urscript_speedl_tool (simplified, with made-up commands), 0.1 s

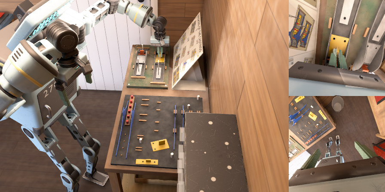R -249 634 677, 0 100 0, -47 0 -88, 110. L 50 1059 1434, 0 100 -6, -99 0 10, 5. Base. Camera 1124, -3 70 71, 100 5 0

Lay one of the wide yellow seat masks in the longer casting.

right: speedl(in_tool([0.000, 0.000, 0.000, 0.00, 0.00, 0.00]), a=5)
right: rq_move(0)
left: speedl(in_tool([0.000, 0.000, 0.024, 0.00, 0.00, 0.00]), a=5)
left: rq_move(255)
set_base([0.000, 0.000, 0.00])
